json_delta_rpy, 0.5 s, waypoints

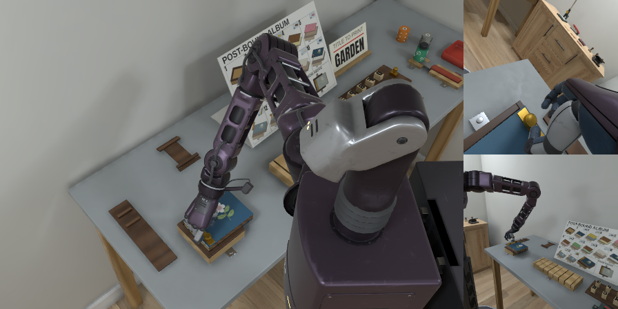R 270 -287 880, 0 -1 -100, 52 85 0, 18, tips 14 18 90, 14 61 91, 5 37 63, -8 34 55, -18 33 50. Base. Camera 214 313 1895, -1 -64 -77, -100 2 0

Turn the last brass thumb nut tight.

{"arm": {"position": {"x": 4.2, "y": -5.8, "z": 24.7}, "rotation": {"roll": -2.5, "pitch": -2.3, "yaw": 0.5}, "grip": 0.55, "thumb": {"thumb_x": -1.2, "thumb_y": -18.0, "thumb_z": 12.1}, "index": {"index_x": -2.2, "index_y": 25.2, "index_z": 13.0}, "middle": {"middle_x": 0.0, "middle_y": 0.0, "middle_z": 0.1}, "ring": {"ring_x": 0.0, "ring_y": 0.2, "ring_z": -0.8}, "little": {"little_x": 0.9, "little_y": -0.3, "little_z": 0.8}}}
